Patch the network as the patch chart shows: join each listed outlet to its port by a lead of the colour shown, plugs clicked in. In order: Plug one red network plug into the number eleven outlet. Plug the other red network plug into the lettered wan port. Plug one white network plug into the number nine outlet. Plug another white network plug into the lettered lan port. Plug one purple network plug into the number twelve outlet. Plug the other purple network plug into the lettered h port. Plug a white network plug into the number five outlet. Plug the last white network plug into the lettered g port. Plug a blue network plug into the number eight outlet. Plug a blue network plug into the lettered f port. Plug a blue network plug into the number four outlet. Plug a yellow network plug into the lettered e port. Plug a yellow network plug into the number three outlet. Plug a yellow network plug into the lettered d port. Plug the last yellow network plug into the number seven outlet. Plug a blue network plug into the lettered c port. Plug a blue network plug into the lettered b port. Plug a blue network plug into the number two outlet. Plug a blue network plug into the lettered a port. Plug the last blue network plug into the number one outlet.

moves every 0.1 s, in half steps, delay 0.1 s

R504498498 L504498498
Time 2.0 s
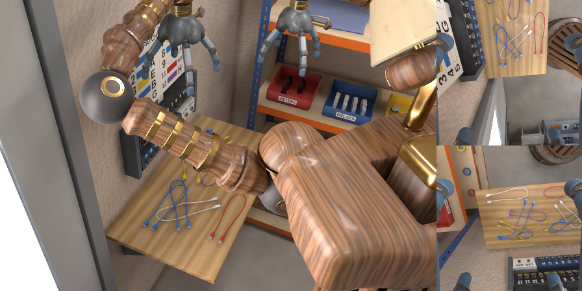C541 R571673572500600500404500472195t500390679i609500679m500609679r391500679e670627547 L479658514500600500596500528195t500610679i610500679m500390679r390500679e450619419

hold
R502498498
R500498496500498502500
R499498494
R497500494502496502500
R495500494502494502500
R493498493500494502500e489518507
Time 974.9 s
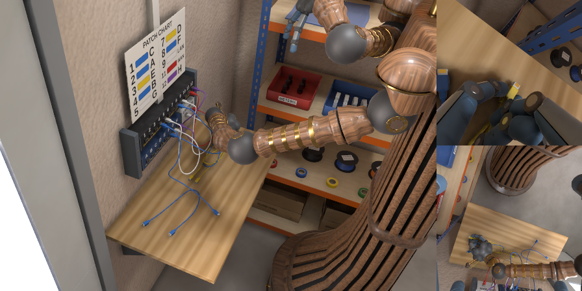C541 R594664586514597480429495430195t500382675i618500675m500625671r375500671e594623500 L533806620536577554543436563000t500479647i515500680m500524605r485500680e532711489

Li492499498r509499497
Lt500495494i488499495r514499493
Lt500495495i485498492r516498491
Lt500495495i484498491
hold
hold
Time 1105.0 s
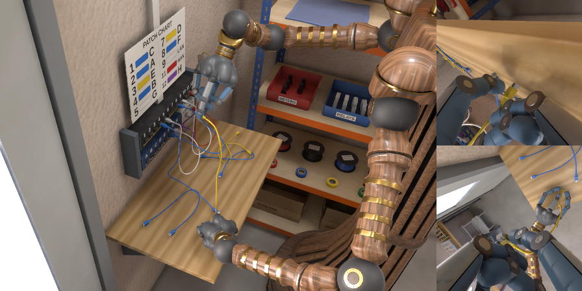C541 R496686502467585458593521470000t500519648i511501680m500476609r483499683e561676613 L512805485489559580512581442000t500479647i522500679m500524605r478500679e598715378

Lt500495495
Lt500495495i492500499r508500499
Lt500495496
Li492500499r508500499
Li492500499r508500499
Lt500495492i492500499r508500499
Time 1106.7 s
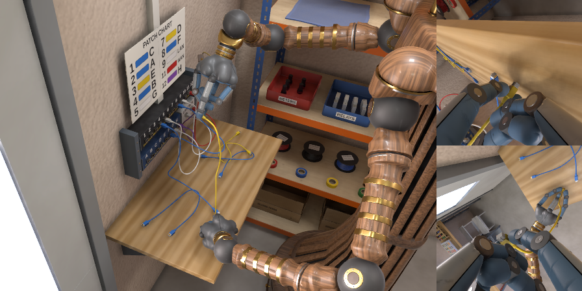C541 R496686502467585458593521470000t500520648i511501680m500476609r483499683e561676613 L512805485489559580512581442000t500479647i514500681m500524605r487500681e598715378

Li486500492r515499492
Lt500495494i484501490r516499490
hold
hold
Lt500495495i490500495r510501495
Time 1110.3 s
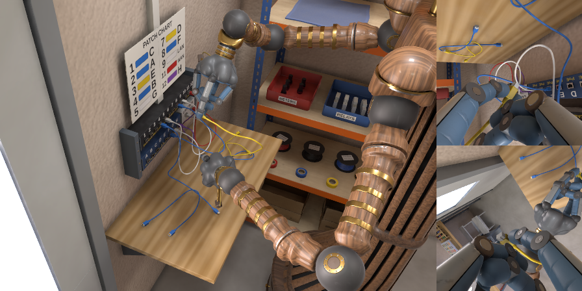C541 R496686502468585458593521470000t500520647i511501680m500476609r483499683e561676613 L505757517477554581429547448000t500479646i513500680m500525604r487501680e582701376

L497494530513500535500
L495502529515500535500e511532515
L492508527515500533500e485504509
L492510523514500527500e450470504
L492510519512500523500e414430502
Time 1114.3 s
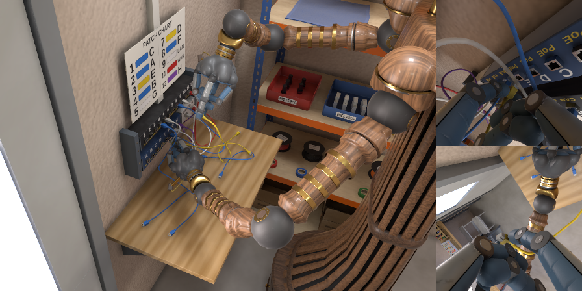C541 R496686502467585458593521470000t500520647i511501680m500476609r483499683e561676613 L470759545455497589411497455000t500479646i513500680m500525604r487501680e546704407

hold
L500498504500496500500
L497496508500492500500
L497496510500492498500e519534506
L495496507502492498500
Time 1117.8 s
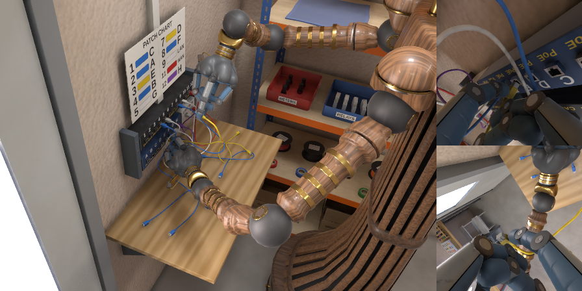C541 R496686502467585458593521470000t500520648i511501680m500476608r483499683e561676613 L468759548455500589411502455000t500479646i513500680m500524605r487501680e545704408

hold
hold
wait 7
L498500500501514506500
L496502496503526510500
L494502497503530510500
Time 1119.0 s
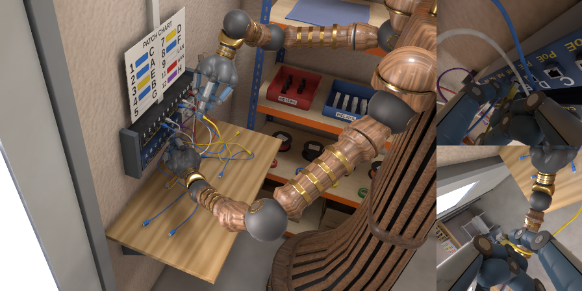C541 R496686501467585458593521470000t500520648i511501680m500476608r483499683e561676613 L467759547461498592408499461000t500479646i513499680m500524605r487501680e542700410

L494502499503526510500
L494500499501522506500
L496500498500516504500
L496498500500510502500
hold
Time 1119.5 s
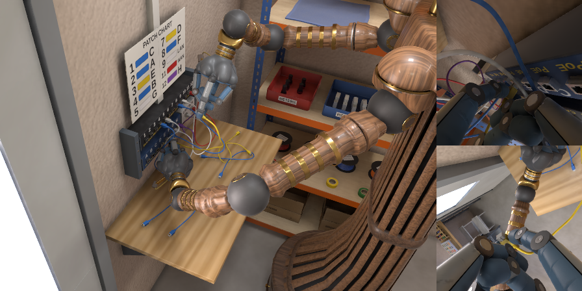C541 R496686502467585458593521470000t500520647i511501680m500476609r483499683e561676613 L466759546480495598402494480000t500479646i513499680m500524605r487500680e530689421

L498498502
hold
hold
hold
hold
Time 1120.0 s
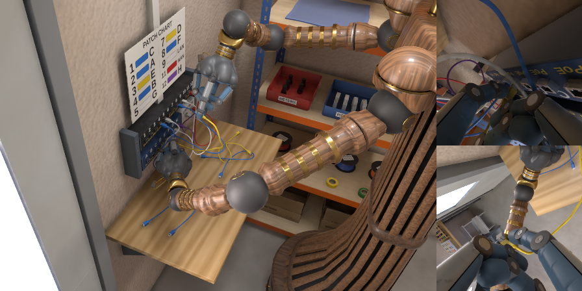C541 R496686502467585458593521470000t500520648i511501680m500476608r483499683e561676613 L466759546481495598402494481000t500479646i513498680m500524605r487499680e529689422

hold
hold
hold
hold
hold
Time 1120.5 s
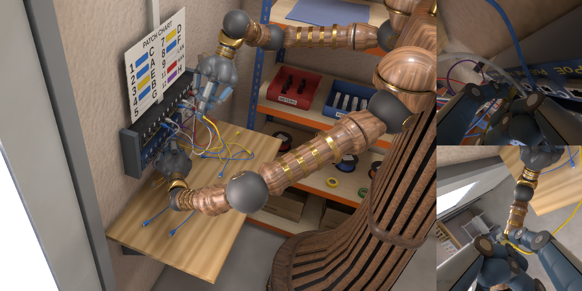C541 R496686502467585458593521470000t500520647i511501680m500476609r483499683e561676613 L466759546481495598402494481000t500479646i513498680m500524605r487499680e529689422

hold
hold
hold
hold
hold
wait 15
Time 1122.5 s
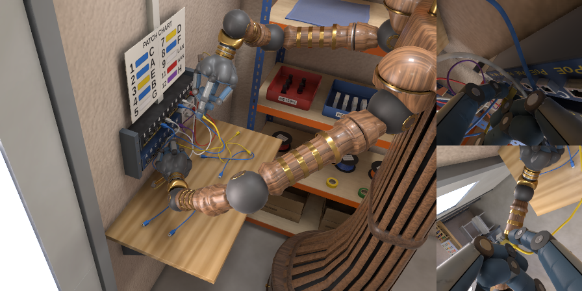C541 R496686502467585458593521470000t500520647i511501680m500476609r483499683e561676613 L466759546481495598402494481000t500479646i513498680m500524605r487499680e529689422

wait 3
L498498504
L496498504
L494498505t500495495i493503497r508502496
L492498505i488506494r512504493
L490498505500500500500t500495496i487508494r516505491
L490498505t500495496i486511493r516507491
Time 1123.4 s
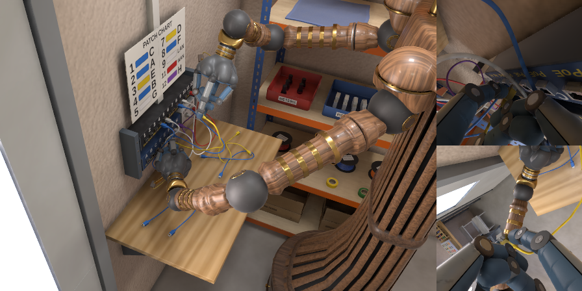C541 R496686501467585458593521470000t500520647i511501680m500476609r483499683e561676613 L465759546481495598402494481000t500479647i513497680m500525604r487498680e529689423

L490498505t500495495i485512492r516509490
L490496505t500495492i484512490r516511490
L491496507
hold
hold
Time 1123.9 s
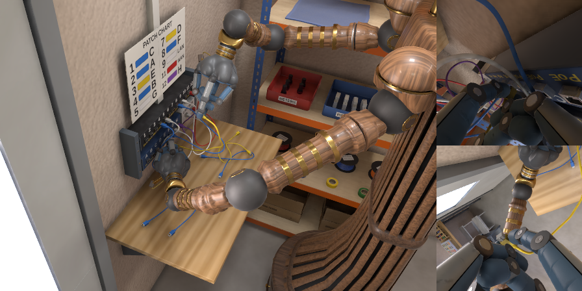C541 R496686502467585458593521470000t500520648i511501680m500476608r483499683e561676613 L464759546482495598402494482000t500479647i512500680m500524605r487501680e528689424

hold
hold
hold
hold
hold
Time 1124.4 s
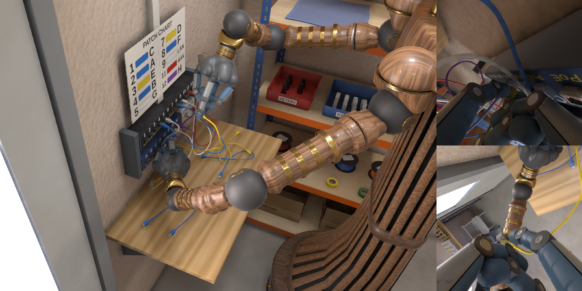C541 R496686502467585458593521470000t500520647i511501680m500476609r483499683e561676613 L464759546482495598402494482000t500479646i512501679m500525604r487502680e528689424

hold
hold
hold
hold
hold
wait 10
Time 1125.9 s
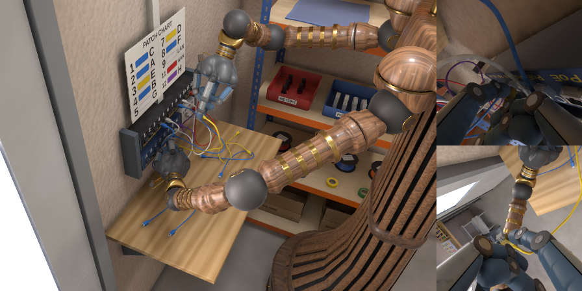C541 R496686502467585458593521470000t500520648i511501680m500476608r483499683e561676613 L464759546482495598402494482000t500479646i512501679m500524605r486502680e528689424

hold
hold
hold
hold
hold
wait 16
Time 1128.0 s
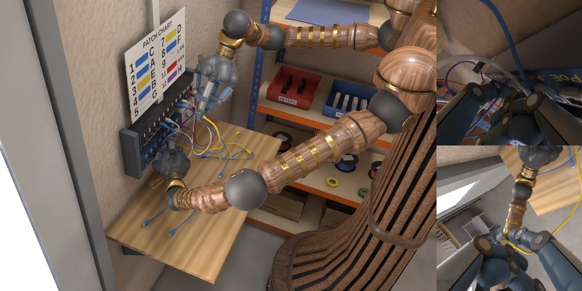C541 R496686502467585458593521470000t500520648i511501680m500476608r483499683e561676613 L464759546482495598402494482000t500479646i512501679m500524605r486502680e528689424

hold
hold
hold
hold
hold
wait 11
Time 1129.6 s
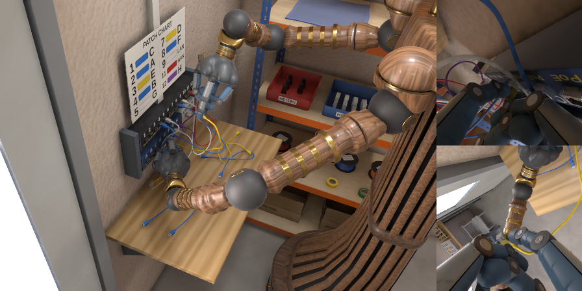C541 R496686502467585458593521470000t500520647i511501680m500476608r483499683e561676613 L464759546482495598402494482000t500479646i512501679m500524605r486502680e528689424

hold
hold
hold
hold
hold
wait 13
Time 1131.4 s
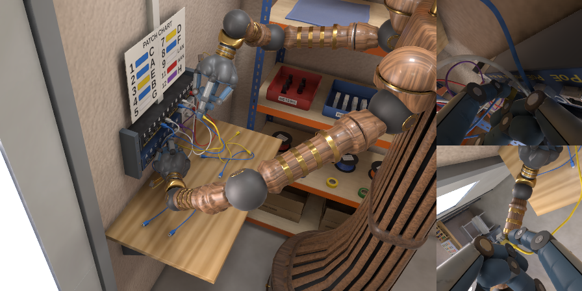C541 R496686502467585458593521470000t500520647i511501680m500476608r483499683e561676613 L464759546482495598402494482000t500479646i512501679m500524605r486502680e528689424

hold
L490498503
L488498503
hold
L488498503
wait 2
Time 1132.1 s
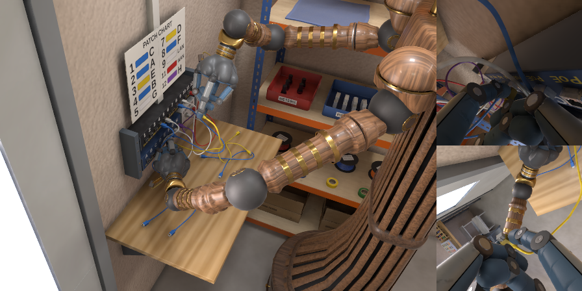C541 R496686502467585458593521470000t500520648i511501680m500476608r483499683e561676613 L464760547482495598402494482000t500479646i511501679m500524605r486502680e528689425

hold
hold
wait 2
L488498503
hold
hold
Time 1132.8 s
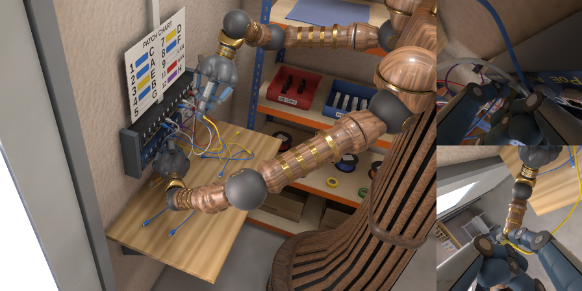C541 R496686502467585458593521470000t500520647i511501680m500476608r483499683e561676613 L464760547482495598402494482000t500479646i511501679m500524605r486502680e528689425

hold
hold
hold
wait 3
Lt500494493i493498497r512496495
Lt500494492i490497495r512494495
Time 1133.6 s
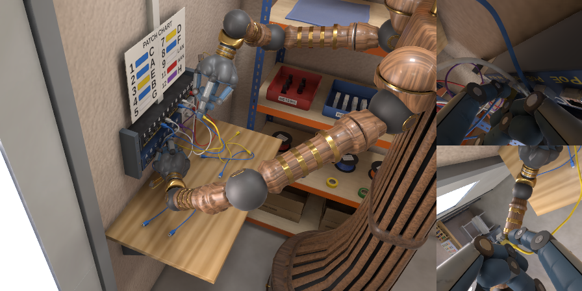C541 R496686502467585458593521470000t500520647i511501680m500476608r483499683e561676613 L464760547482495598402494481000t500479646i511501679m500524605r486502680e528689425

Lt500495492i487498493r512493494
Li485501492m500502505r515496492
Lt500494491i484505491r517500491
Lt500493489i484508490r517503491
hold
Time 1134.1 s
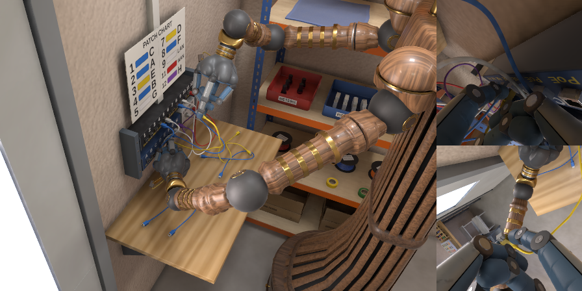C541 R496686502467585458593521470000t500520648i511501680m500476608r483499683e561676613 L464760547480495598402494479000t500477644i512497679m500524604r486497681e529689424

hold
hold
hold
hold
Lt500496495i494502497m500501506r510502495
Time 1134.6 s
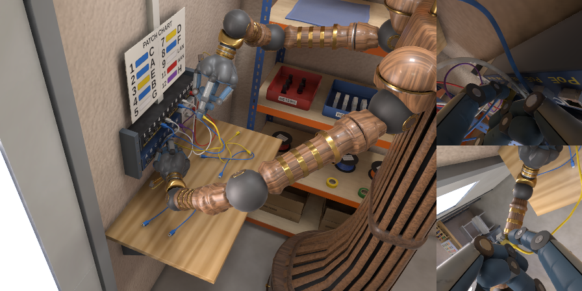C541 R496686502467585458593521470000t500520647i511501680m500476608r483499683e561676613 L464760546480495598402494480000t500478643i511498679m500524604r486499681e529689424

Lt500495491i491504496r515503492
Lt500494490i488505494r517504491
Lt500493489i485507492r517505491
Lt500491486i484508490r517506490
Lt500490483i484509490
hold
L492498505
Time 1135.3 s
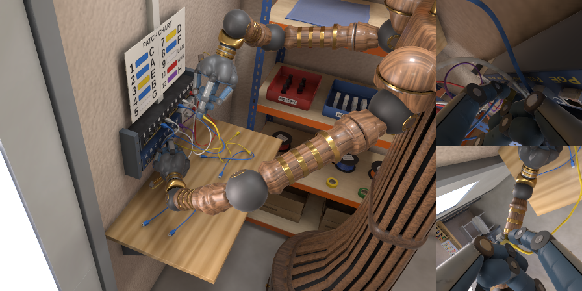C541 R496686502467585458593521470000t500520647i511501680m500476608r483499683e561676613 L464760546481495598402494480000t500477642i511500679m500524603r486500681e529689424

L497498506
L503496506t500497497i495500497m500501506r509499495
L507496507i491500495r515499492
L509498507i488500493r516497491
Lt500496496i485500491m500501506
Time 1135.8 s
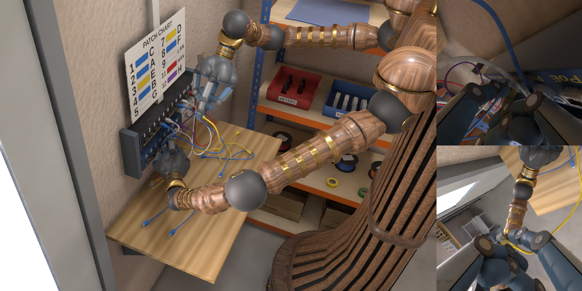C541 R496686502468585458593521470000t500520648i511501680m500476608r483499683e561676613 L464759547481495598402494481000t500478643i512500680m500524604r486500680e529689424

Li484500491r516497491
Lt500495497m500501507
hold
hold
hold
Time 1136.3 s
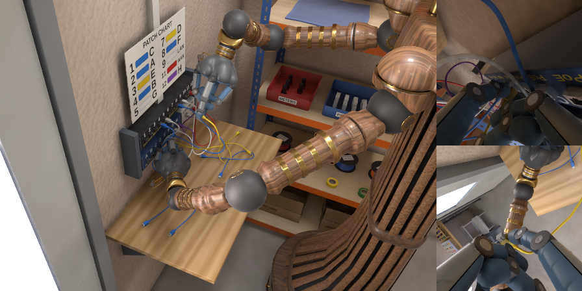C541 R496686502467585458593521470000t500520647i511501680m500476608r483499683e561676613 L464760547481495598402494481000t500479648i512500679m500524604r486500680e529689424

hold
Lt500495492i508500501r496500500
Lr494500500
Lr492500501
Lt500495494i505500500
L502496502t500495495i501500500r498500501
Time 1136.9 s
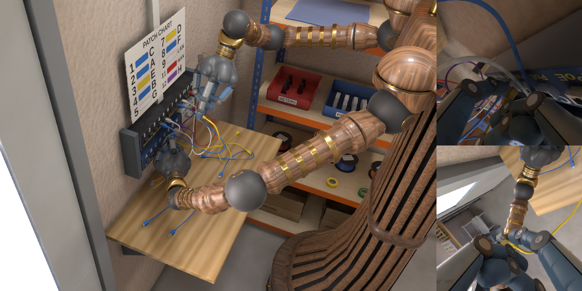C541 R496686502467585458593521470000t500520648i511501680m500476608r483499683e561676613 L465760547481495598402494481000t500479646i517500680m500524604r483500680e529689424

Lt500495495i500500499r500500499
Lt500495496
hold
Lm500501507
Lt500495492
hold
Lt500495492
Lr499500500
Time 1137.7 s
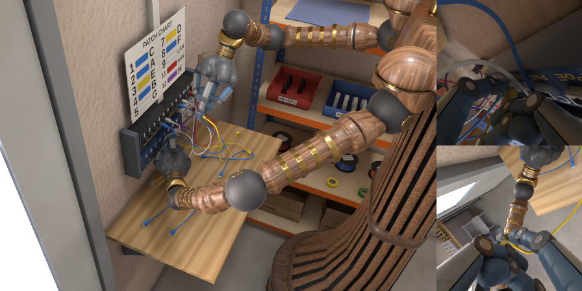C541 R496686502467585458593521470000t500520647i511501680m500476608r483499683e561676613 L465759547481495598402494481000t500479647i519500679m500524605r481500679e529689424

hold
hold
Lt500495495
Lt500495496
Lt500495496
hold
Lt500494491
Lt500495492
Lt500495492
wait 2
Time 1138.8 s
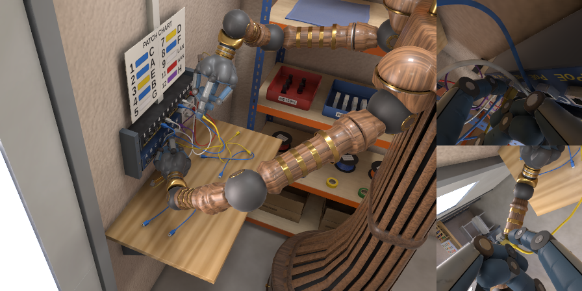C541 R496686502467585458593521470000t500520648i511501680m500475608r483499683e561676613 L465759547481495598402494481000t500479646i519500679m500525604r481500679e529689424

hold
Lt500495495
hold
Lt500495496
Lt500495495
Lt500494492
hold
L504498502498498498500
L506498499498496498500t500495493
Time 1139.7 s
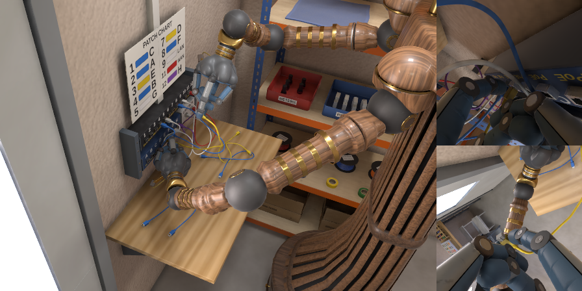C541 R496686502467585458593521470000t500520647i511501680m500476608r483499683e561676613 L465760547481495598402495481000t500479647i519500679m500524605r481500679e529689424

L508496497498492496500
L508496495497486494500t500495494
L510494495495486494500t500495495
L512496495495490494500t500495495e516510476
L510496497497496494500t500495496
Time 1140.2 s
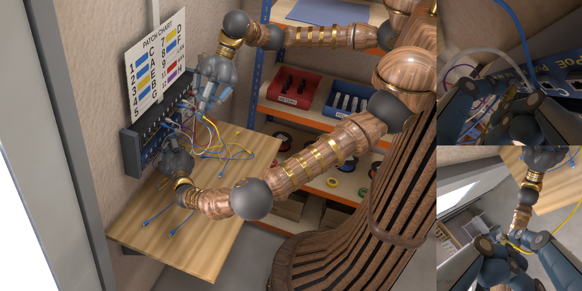C541 R496686502468585458593521470000t500520647i511501680m500476608r483499683e561676613 L466759546471499596404498471000t500479648i519500679m500525604r481500679e532689417

L508498499498506498500t500495495
L504498502498512500500t500494492
L506498503500516500500t500495492
L508498503500514500500t500495492
L508496505500510500500
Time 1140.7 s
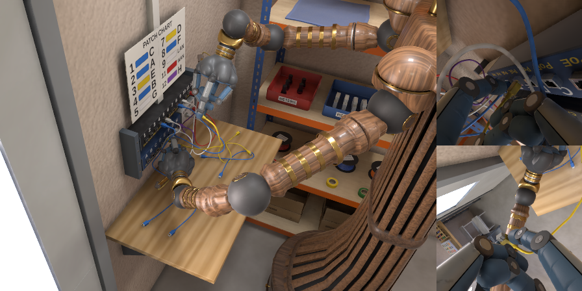C541 R496686502468585458593521470000t500520647i511501680m500476608r483499683e561676613 L467759546479500598402500479000t500479647i519500679m500524605r481500679e530686418

L506496503500506500500
hold
Lt500495495
hold
Lt500495496
Lt500495495
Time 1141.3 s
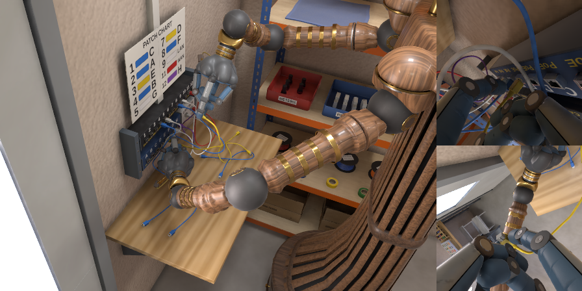C541 R496686502467585458593521470000t500520647i511501680m500476608r483499683e561676613 L468759546483500598402500483000t500479647i519500679m500525604r481500679e528685421

Lt500494492
Lt500495492
Lt500495492
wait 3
Lt500495495
hold
Lt500495496
hold
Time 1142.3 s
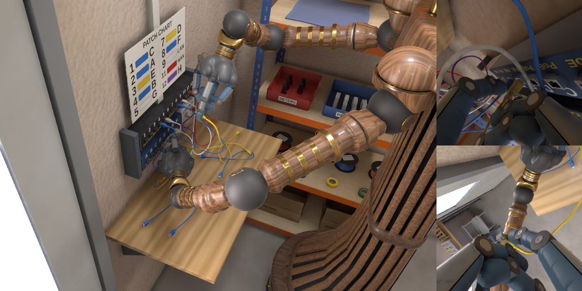C541 R496686502467585458593521470000t500520647i511501680m500476608r483499683e561676613 L468759546483500598402500483000t500479647i519500679m500525604r481500679e528685421

Lt500494492
Lt500495492
Lt500495492
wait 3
Lt500495495
hold
Lt500495496
hold
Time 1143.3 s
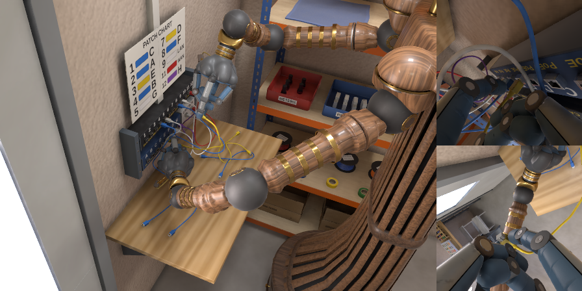C541 R496686502467585458593521470000t500520647i511501680m500476608r483499683e561676613 L468759546483500598402500483000t500479647i519500679m500525604r481500679e528685421

Lt500494492
Lt500495492
Lt500495492
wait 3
Lt500495495
hold
Lt500495496
hold
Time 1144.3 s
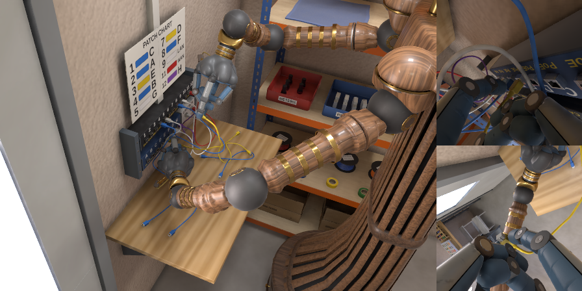C541 R496686502467585458593521470000t500520647i511501680m500476608r483499683e561676613 L468759546483500598402500483000t500479647i519500679m500525605r481500679e528685421

Lt500494492
Lt500495492
Lt500495492
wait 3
Lt500495495
hold
Lt500495496
hold
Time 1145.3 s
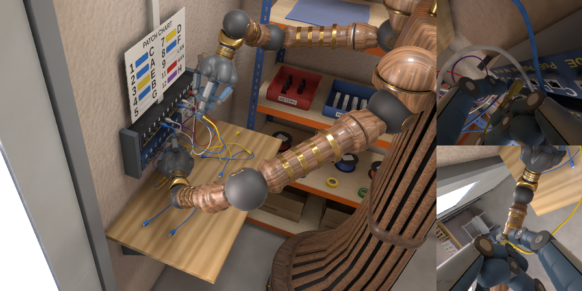C541 R496686502467585458593521470000t500520647i511501680m500476608r483499683e561676613 L468759546483500598402500483000t500479647i519500679m500525604r481500679e528685421

Lt500494492
Lt500495492
Li491500498r509500498
Lt500495493
Li491500498r509500498
Lt500495494i489500496r510500496
Lt500495495i489499495r511499495
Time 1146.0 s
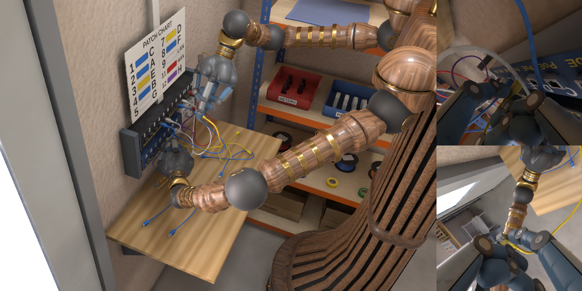C541 R496686502467585458593521470000t500520648i511501680m500475607r483499683e561676613 L468759546483500598402500483000t500479646i513500678m500525604r488500678e528685421

Lt500495495i488499494r512499494
Lt500495496i486499492r513499493
Lt500495495i485499491r515499491
Lt500495492i484499490r516500490
Li484500490
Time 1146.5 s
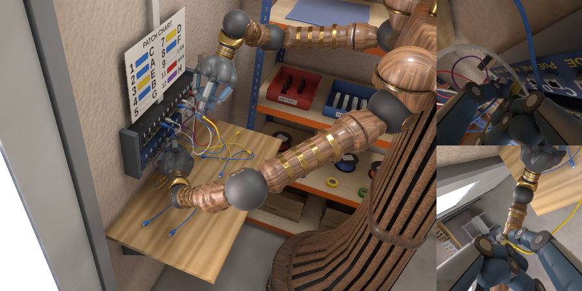C541 R496686502467585458593521470000t500520647i511501680m500476608r483499683e561676613 L468759546483500598402500483000t500479647i512500678m500524605r489500678e528684421

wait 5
L502498502
L500496502
L496496502
L492496503
L492496503
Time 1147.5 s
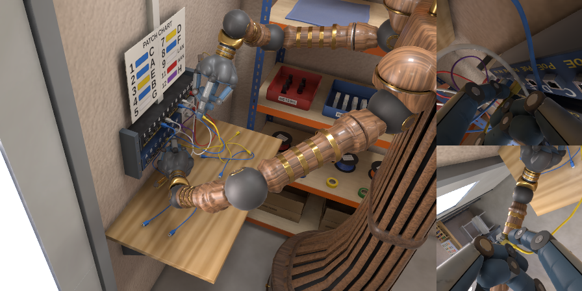C541 R496686502467585458593521470000t500520647i511501680m500476608r483499683e561676613 L468759546483500598402500483000t500479646i512499678m500525605r490499678e528684421

L490496503
L488498505
L486498505
L484498503t500495494i487508494r511508494
L484496503t500495495i486512492r515512491
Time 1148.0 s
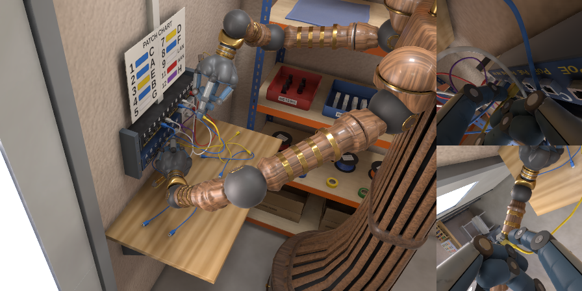C541 R496686501467585458593521470000t500520648i511501680m500475607r483499683e561676613 L466759547483500599401500483000t500479646i511494678m500525604r489494678e527684423

L486496505i485512491r516512490
L484496505t500495496i484512490
Lt500495496
Lt500495495
hold
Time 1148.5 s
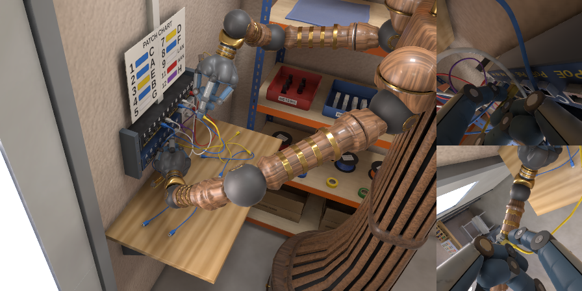C541 R496686501467585458593521470000t500520647i511501680m500476608r483499683e561676613 L465759546484500599401500484000t500479648i511494678m500524605r490494677e527684424

hold
hold
hold
hold
hold
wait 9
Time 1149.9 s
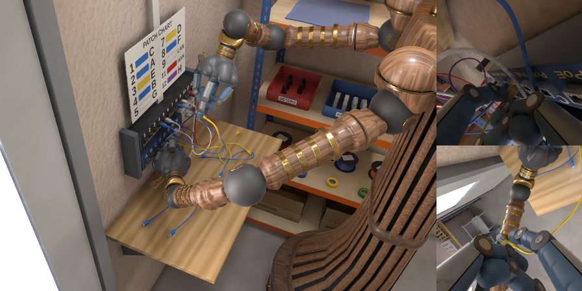C541 R496686502467585458593521470000t500520648i511501680m500475607r483499683e561676613 L465759546484500599401500484000t500479649i511494678m500524605r489494677e527684424

hold
hold
hold
hold
hold
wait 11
